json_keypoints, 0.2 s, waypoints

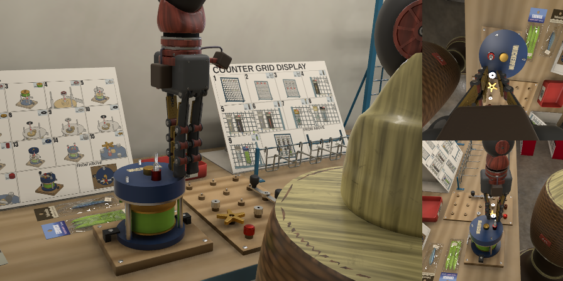R 383 -138 153, 0 0 -100, 86 -51 0, 22. Camera 84 472 385, 36 -89 -28, -93 -38 2
{"arm": {"points": [382.2, -138.6, 273.3, 364.6, -127.5, 153.2, 400.6, -148.9, 153.3]}}

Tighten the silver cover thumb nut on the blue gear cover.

{"arm": {"points": [382.4, -137.8, 273.9, 361.8, -137.5, 153.8, 403.7, -138.3, 153.9]}}
